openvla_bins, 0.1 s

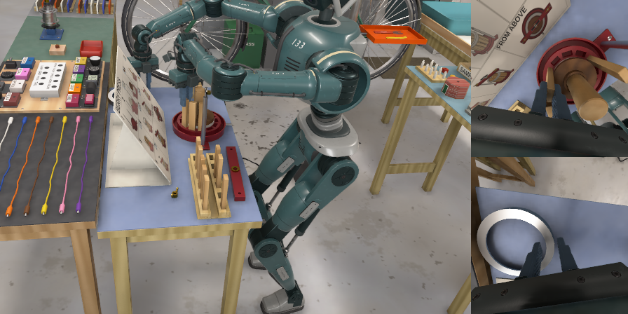R -358 -275 1722, -9 80 59, 86 -23 45, 28. L -168 -186 1491, -10 80 59, 76 -33 57, 11. Base. Camera 872, 9 -80 -59

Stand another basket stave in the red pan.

128 128 128 128 128 128 65 128 128 128 128 128 128 60 128 128 128
